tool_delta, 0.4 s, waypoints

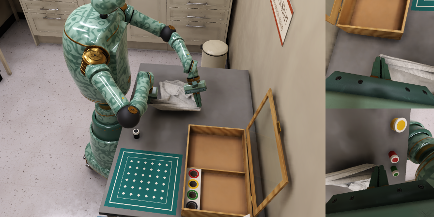R -92 1147 1159, 1 96 27, -99 -3 15, 2. L 181 1151 1135, 24 85 -47, -94 32 9, 2. Base. Camera 1261, -1 72 69, 100 1 0

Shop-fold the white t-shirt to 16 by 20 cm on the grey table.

R538501536501504500499 L506518548502504500499 B500500500
